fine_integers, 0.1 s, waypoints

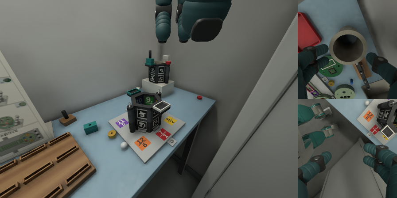R 277 -68 291, 0 -1 -100, 96 -28 0, 53, tips 0 -35 145, 12 35 147, -12 34 146. L 194 813 140, -1 -1 -100, 100 0 -1, 62, tips 0 40 145, 12 -39 146, -12 -39 146. Base. Head -14 30. Camera 196 -22 275, 84 -21 -50, -24 -97 0
27723,-6753,29117,25139,18775,-119,5261,0,-3520,14505,1152,3460,14690,-1151,3441,14647,19431,81281,13971,22256,22161,-168,6209,0,4043,14536,1152,-3875,14626,-1152,-3876,14626,0,0,0,-2436,5233

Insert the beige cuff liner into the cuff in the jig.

27693,-6814,29129,25179,18792,-122,5241,0,-3508,14509,1151,3495,14695,-1151,3500,14651,19506,81222,13963,22267,22132,-145,6236,0,4033,14562,1152,-3918,14609,-1152,-3919,14608,9,-30,-8,-2458,5226
